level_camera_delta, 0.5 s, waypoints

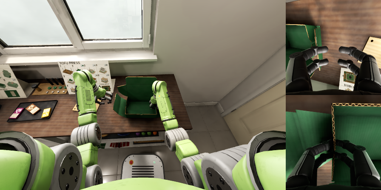R 105 730 408, 0 100 0, -100 0 -3, 0, tips 19 -3 144, 18 10 141, -18 7 139, -18 -7 138. L -265 627 393, 24 97 0, -97 24 0, 24, tips 19 20 131, 18 -20 131, -18 -20 131, -18 20 131. Base. Head 0 54. Camera 772, 0 81 59, 100 0 0

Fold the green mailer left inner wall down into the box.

R500503500499500500500t500516491i500483491m500485492r500515493 L501583502500500500520t500510500i500490500m500490500r500510500 B500500500
